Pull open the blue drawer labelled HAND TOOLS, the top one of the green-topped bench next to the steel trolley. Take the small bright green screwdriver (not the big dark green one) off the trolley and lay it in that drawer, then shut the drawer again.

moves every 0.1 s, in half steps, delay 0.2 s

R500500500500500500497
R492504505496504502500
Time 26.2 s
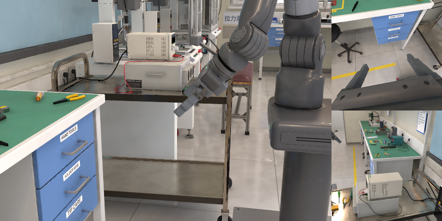C516 R509570502436570531525481595110e581448533

R481510513492510503490
R466516524486516505500
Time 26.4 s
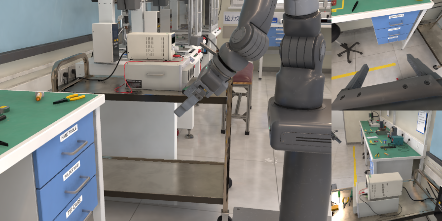C516 R508570502436570531526482595110e581448532

R454522531479520507492
R445528536477524508500
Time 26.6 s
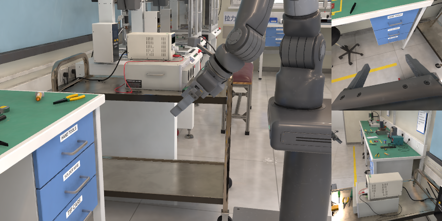C516 R505572505436571531532488594100e579449532

R443530536477526510493
R443530538475526510500
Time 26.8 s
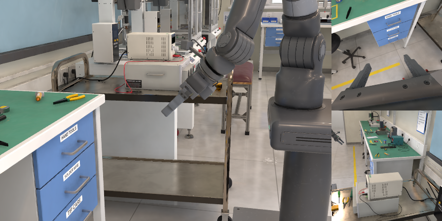C516 R499575508437571531541497591094e576450531

R443528538475526510494
R443528538475528508500
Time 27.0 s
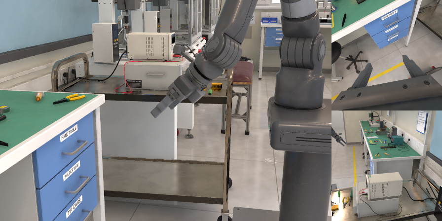C516 R493578512437572530549506587087e572452530

R443528538475528508493
R443528538475526510500
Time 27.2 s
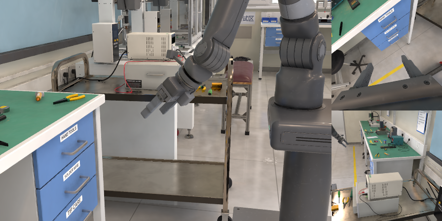C516 R487581516438572531558516580081e568454529

R443530538475526510493
R443530538475528508500
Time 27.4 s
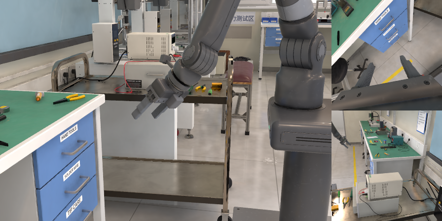C516 R481584521438573530565525572074e564456528

R441528538475528508494
R443528538477526508500
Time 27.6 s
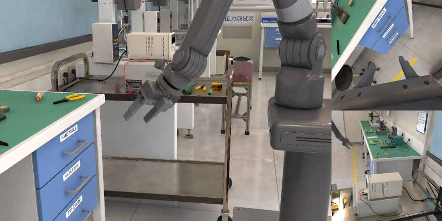C516 R475588525439574530571534562067e559459528

R443528538477526510493
R443528538477528510500e458532495
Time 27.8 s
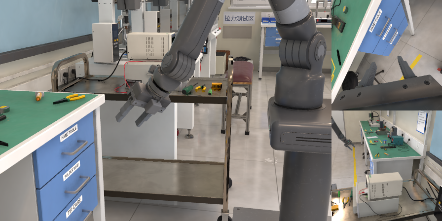C516 R469591529440574529576541551061e554462528

R443530538475528508494e458532499
R443528538475528508500
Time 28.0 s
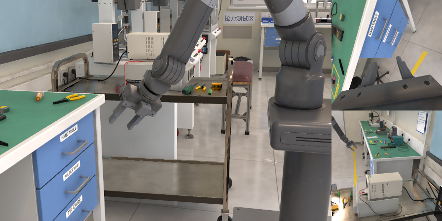C516 R462594533440574529579548539054e550465527

R443528538477528508493
R443528536477528508500
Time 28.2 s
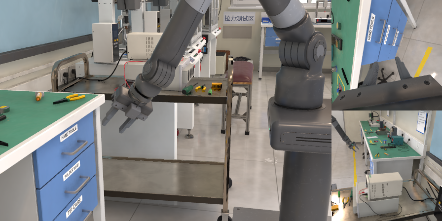C516 R456597537441575529581553526048e545469528

R443530538477528510494
R443528538477528510500
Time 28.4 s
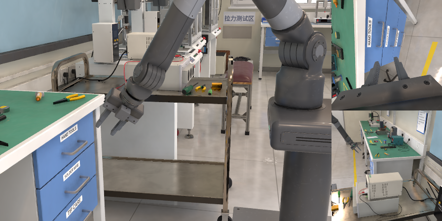C516 R450601541442576529581557513041e540473529

R445526534477526508497
R454522531481522507500
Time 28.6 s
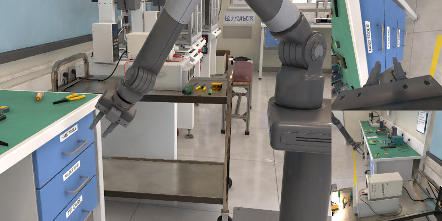C516 R444604545442576529579561499035e535477531

R466518522486516505500
R481510513492510503500
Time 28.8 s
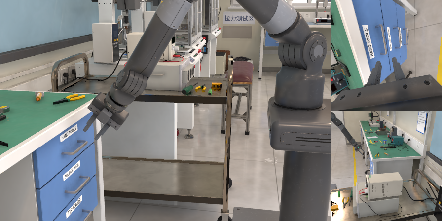C516 R439606548442577528577562488032e531480533

R492502505
hold
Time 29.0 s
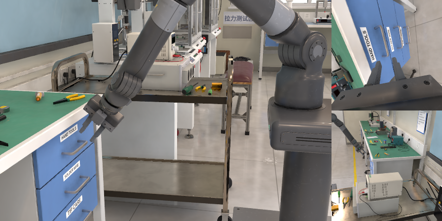C516 R436608550443577528576563482032e529482534

R500498500500500500500
hold
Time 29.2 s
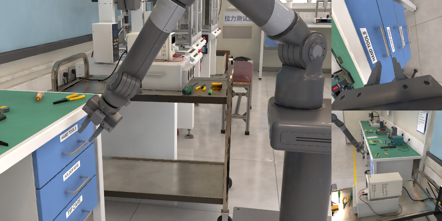C516 R436608550443577528576563482032e529482534

R500500500
R496510506
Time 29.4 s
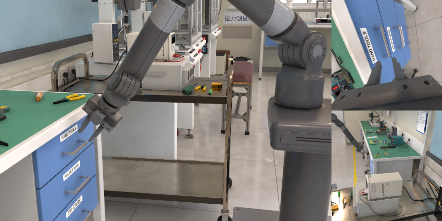C516 R436608550443577528576563482032e529482534

R489522515
R482534525
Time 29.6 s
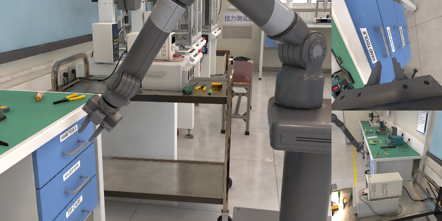C516 R436609550443577528576563482032e529482534

R476542528
R476548528
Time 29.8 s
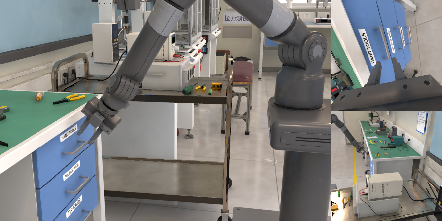C516 R434612553443577528576563482032e526485534

R474544524
R477536518
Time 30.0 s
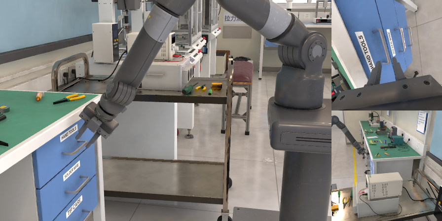C516 R431617556443577528576563482032e523490536

R479528511
R483522509
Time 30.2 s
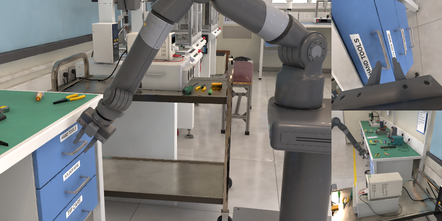C516 R429621558443577528576563482032e520494537

R485518509
R490512505
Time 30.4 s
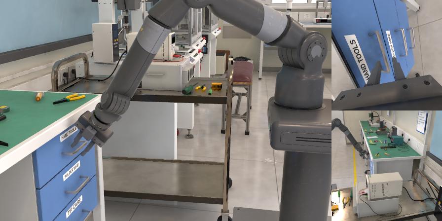C516 R427624559443577528576563482032e518497538

hold
R498500500
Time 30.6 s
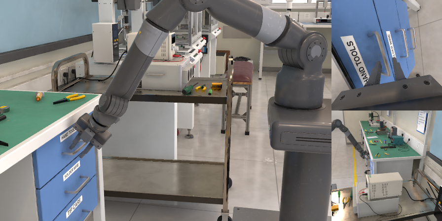C516 R426626560443577528576563482032e517499538

R500500500500500500468e503502492
hold
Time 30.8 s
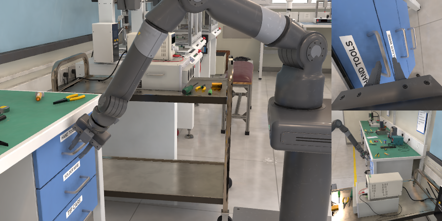C516 R425626560443577528576563482032e517499538

hold
hold
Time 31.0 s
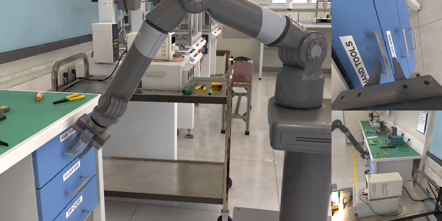C516 R425626560443577528576563482032e517499537

hold
hold
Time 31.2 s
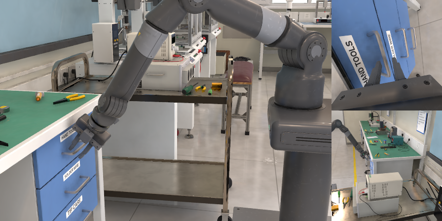C516 R425626560443577528576563482022e517499537

hold
hold
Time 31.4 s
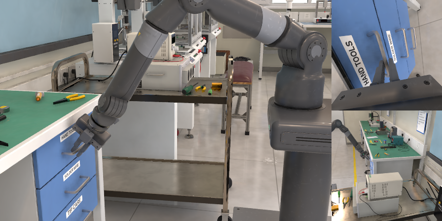C516 R425626560443577528576563482010e517499537

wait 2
R504500498
R514500497
R528500494
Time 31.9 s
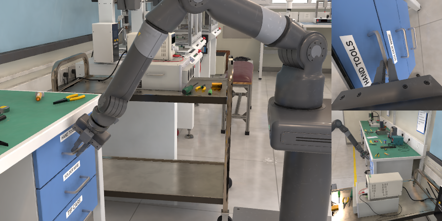C516 R425626560442577528576563482010e517499537

R547502489
R559502486
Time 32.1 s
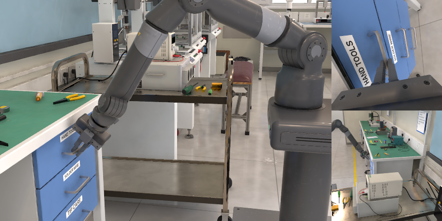C516 R426626560442577528575563482010e518498538

R575502483
R590502478
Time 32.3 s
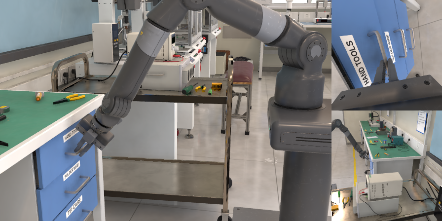C516 R430626559442576528575564483010e518495540

R602502477
R606502475
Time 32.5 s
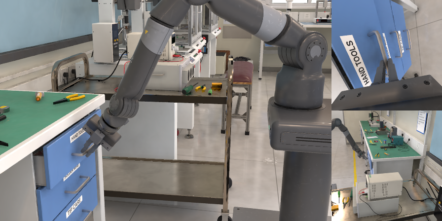C516 R438626557441576528575564483010e520491542

R608502474
R608502474
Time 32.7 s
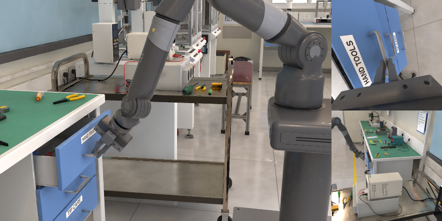C516 R448625555441576528575564483010e522488543

R610504472
R610504472
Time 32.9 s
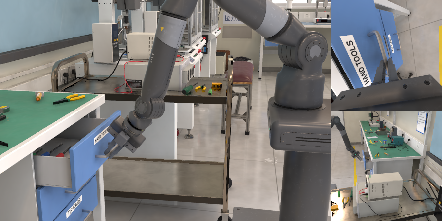C516 R458625552441576528575564483010e524485543

R610504472
R608504470
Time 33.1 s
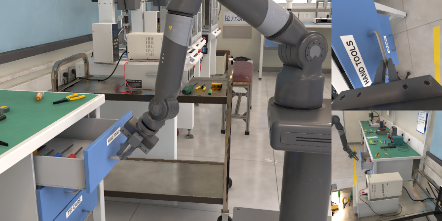C516 R468625550441576528574564483010e525483542

R610504470
R608502470498498494500
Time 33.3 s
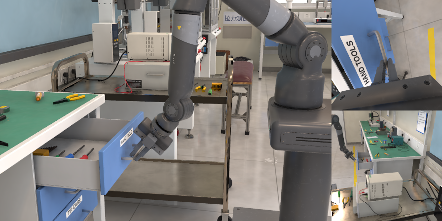C516 R479625548441576528574565483010e527481541

R598502473
R586502476
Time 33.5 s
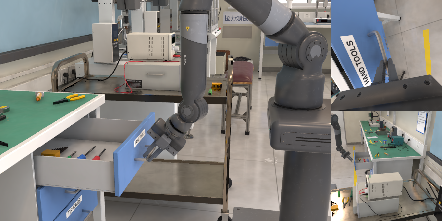C516 R490625545441576528574564483010e528481539

R572502479
R555502482
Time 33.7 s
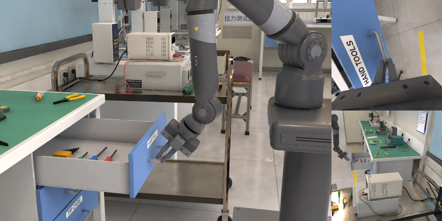C516 R498625543442576528575564483010e529480536

R533502488
hold
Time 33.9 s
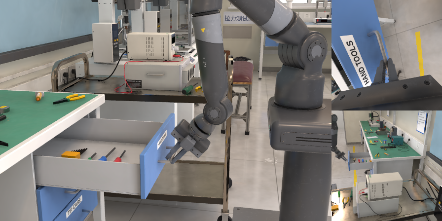C516 R505625542442576528575564483010e530481535

hold
R500500500500500500500
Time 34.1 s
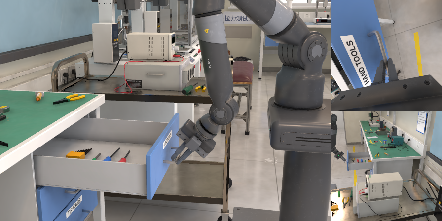C516 R506625542442576528575564483010e530481534

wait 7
R500500500500500500520
hold
hold
hold
hold
hold
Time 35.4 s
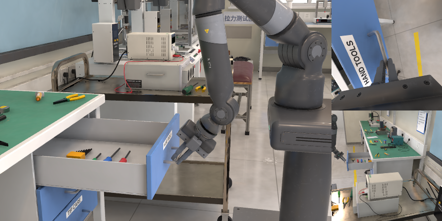C516 R506625542442576528575564483012e530481534

hold
hold
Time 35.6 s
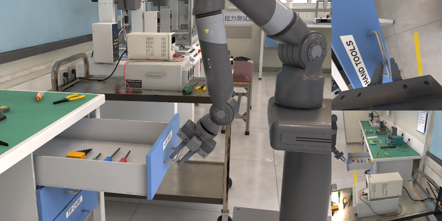C516 R506625542442576528575564483029e530481534

R500498500
R513486493498498498500
R531468482
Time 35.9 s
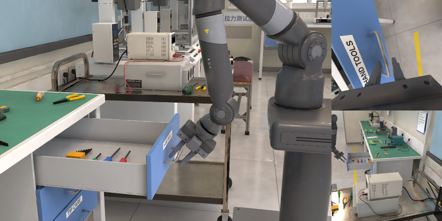C516 R506625542442576528575564483030e530481534

R532444468504502494500
R521424455513506491500
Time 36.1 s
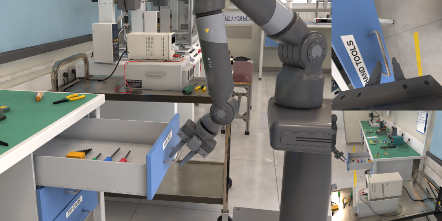C516 R508623541442577527576563483030e533477534

R505416454519508485500
R490416465524508480503
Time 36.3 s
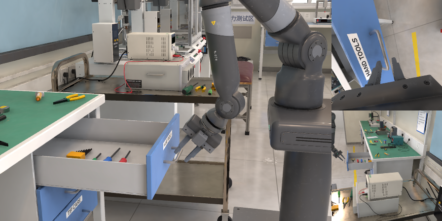C516 R512616537444577530577562484030e541469533

R480424505518508479500
R474434554511506483500
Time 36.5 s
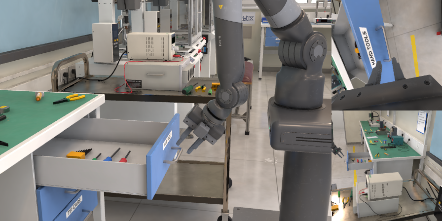C516 R512607532449578537580558486030e549463534

R472448590505502488500
R477460603501498492500
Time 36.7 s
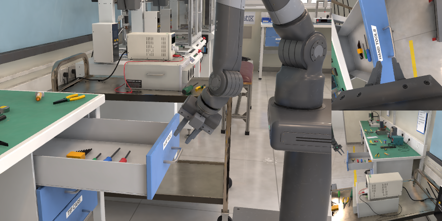C516 R509600534457579543584553487033e553457540

R482470609496498496500
R486476611496498496500
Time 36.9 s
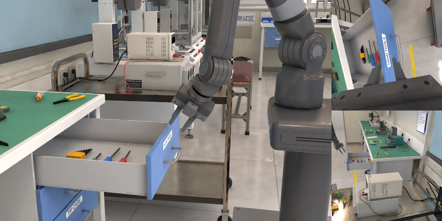C516 R506594544460580544586550488033e557453548

R488480611498498496500
R492482612500500494503
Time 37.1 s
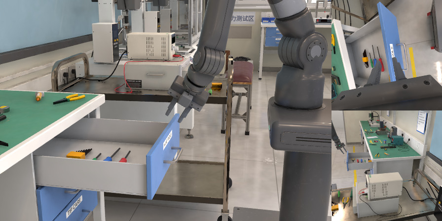C516 R505592556461582542587548488033e560450554

R498486614502500494500
R500488614502500494500
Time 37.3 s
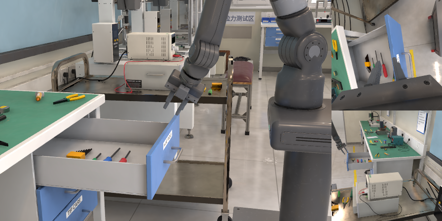C516 R504590568462583542588546488033e562448560

R506490615505500492500
R512494615507502490504
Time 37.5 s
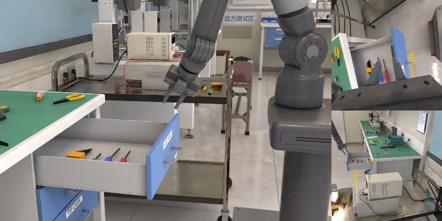C516 R503588580464583542589544488033e564447565

R518496614509502489500
R520498614509502489500
